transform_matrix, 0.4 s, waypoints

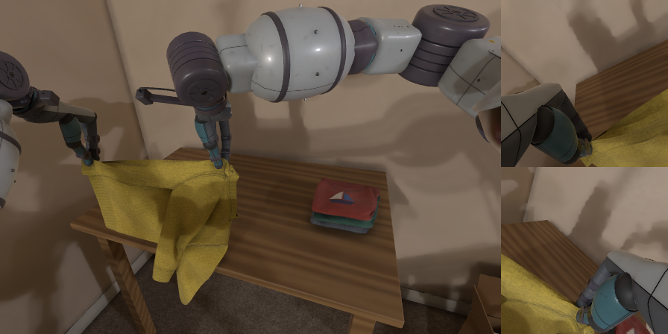R 695 167 281, 6 -3 -100, 92 -39 6, 0, tips 19 45 154, 29 62 155, 6 63 154. L 826 469 283, 6 -2 -100, -92 40 -7, 0, tips 19 -46 154, 26 -62 154, 6 -62 154. Base. Camera 139 238 551, 85 -23 -48, -29 -96 -5
right matrix: 0.389 0.919 0.057 0.695 0.921 -0.388 -0.028 0.167 -0.004 0.063 -0.998 0.281; gripper: 0.000; thumb: 0.019 0.045 0.154; index: 0.029 0.062 0.155; middle: 0.006 0.063 0.154
left matrix: -0.397 -0.916 0.062 0.826 -0.918 0.396 -0.025 0.469 -0.002 -0.066 -0.998 0.283; gripper: 0.000; thumb: 0.019 -0.046 0.154; index: 0.026 -0.062 0.154; middle: 0.006 -0.062 0.154
base: 0.000 0.000 0.000

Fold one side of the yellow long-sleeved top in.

right matrix: 0.392 0.918 0.057 0.712 0.920 -0.391 -0.027 0.149 -0.003 0.063 -0.998 0.281; thumb: 0.025 0.074 0.143; index: 0.028 0.043 0.147; middle: 0.007 0.055 0.150
left matrix: -0.410 -0.911 0.051 0.847 -0.912 0.410 -0.014 0.449 -0.008 -0.052 -0.999 0.283; thumb: 0.024 -0.075 0.142; index: 0.028 -0.043 0.146; middle: 0.007 -0.053 0.150
